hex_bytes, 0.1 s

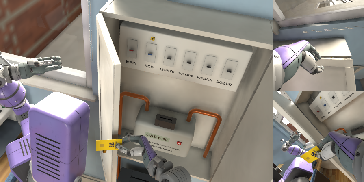R -7 714 531, -94 28 20, 20 0 98, 0, tips 16 47 120, 21 58 123, 4 59 126, -15 123 115. L -268 601 827, 91 -37 -19, -34 -39 -85, 26, tips 15 -26 124, 20 -67 126, 4 -67 125, -13 -67 122. Camera 1031, 5 66 75, 100 -7 0

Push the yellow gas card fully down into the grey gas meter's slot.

800800800800800800FFF800800800800800800800800800800800800800800800800800800BA3800800800800800800800800800800800800
